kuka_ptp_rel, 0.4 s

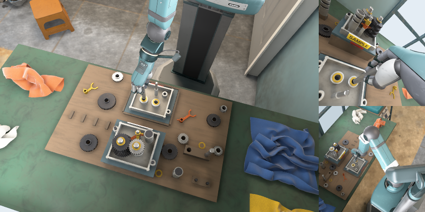R joints 15 42 127 -25 0, 522 -106 146, 0 0 -100, 97 -25 0, 8, tips 16 34 124, 24 58 125, 6 57 125. Torso joints 781. Base. Camera 864 81 858, -38 -13 -92, -38 93 3

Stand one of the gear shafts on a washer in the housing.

PTP_REL {A1 -0.08, A2 2.44, A3 -1.02, A4 -1.43, A5 0.06}
GRIP(0.0)
